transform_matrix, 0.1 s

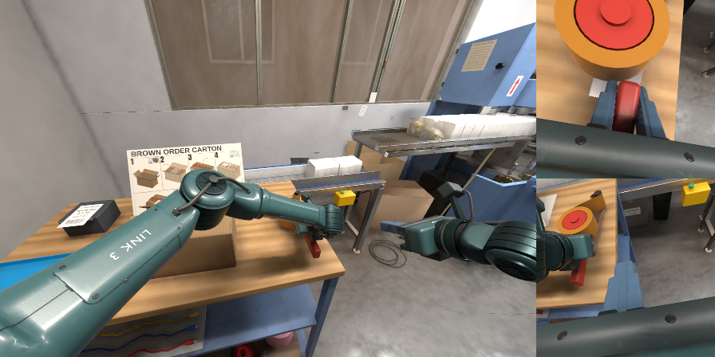R 482 -235 183, 75 35 -57, 42 -91 0, 0. L 594 -48 37, 60 22 -77, 30 -95 -3, 22. Base. Head 8 30. Camera 120 12 506, 86 12 -50, 14 -99 0
right matrix: 0.516 0.420 0.747 0.482 0.235 -0.907 0.349 -0.235 0.824 -0.004 -0.567 0.183; gripper: 0.000
left matrix: 0.737 0.305 0.603 0.594 0.218 -0.952 0.215 -0.048 0.640 -0.027 -0.768 0.037; gripper: 0.022
base: 0.000 0.000 0.000
head: 0.139 0.523

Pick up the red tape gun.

right matrix: 0.515 0.420 0.747 0.481 0.235 -0.907 0.348 -0.235 0.825 -0.003 -0.566 0.184
left matrix: 0.779 0.146 0.609 0.593 -0.004 -0.971 0.237 -0.048 0.627 -0.187 -0.757 0.087; gripper: 0.000
head: 0.137 0.523
